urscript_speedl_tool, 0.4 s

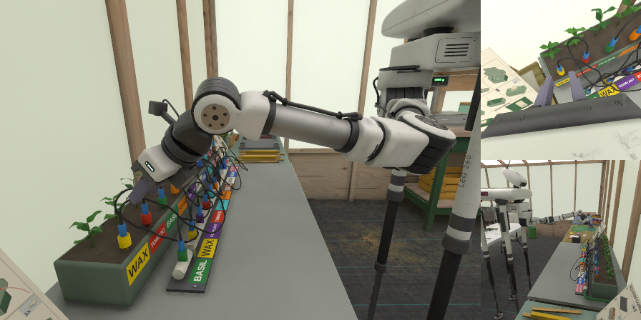R -182 176 402, -67 70 27, 38 0 93, 30. Base. Camera 413, -1 28 96, 100 2 0

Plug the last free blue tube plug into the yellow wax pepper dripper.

speedl(in_tool([-0.071, 0.070, -0.198, 0.00, 0.00, -0.02]), a=5)
rq_move(185)
set_base([0.000, 0.000, 0.000])
